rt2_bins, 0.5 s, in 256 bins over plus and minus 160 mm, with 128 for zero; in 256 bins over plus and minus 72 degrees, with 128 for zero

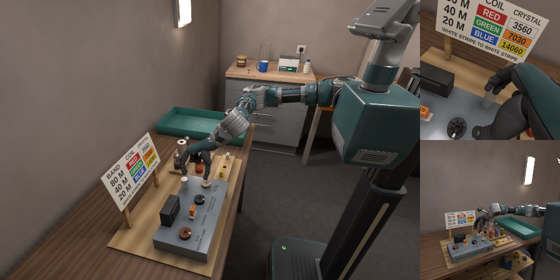R 567 155 157, 8 31 -95, 99 -12 5, 60, tips 15 6 125, 23 79 126, 6 82 126, -10 40 66, -21 39 60. Base. Camera 397 721 668, 17 -83 -54, -98 -20 0

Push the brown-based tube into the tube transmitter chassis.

0 159 43 135 148 127 131 136 128 131 128 128 127 128 128 125 128 127 128 128 128 127 129 128 128 128
